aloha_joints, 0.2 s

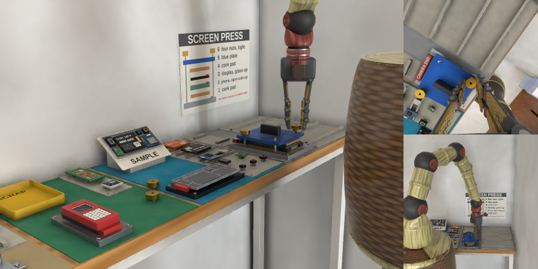R joints 34 27 44 87 1 22 -156, 466 -297 73, 0 0 -100, -85 -52 0, 26. Torso joints 418. Base. Camera -94 852 366, 60 -76 -25, -79 -61 -2
[0.602, 0.473, 0.761, 1.517, 0.014, 0.386, -2.731, 0.20, 0.418, 0.000, 0.000, 0.000]

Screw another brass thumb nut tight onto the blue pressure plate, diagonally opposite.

[0.602, 0.481, 0.761, 1.514, 0.014, 0.383, -2.346, 0.15, 0.418, 0.000, 0.000, 0.000]
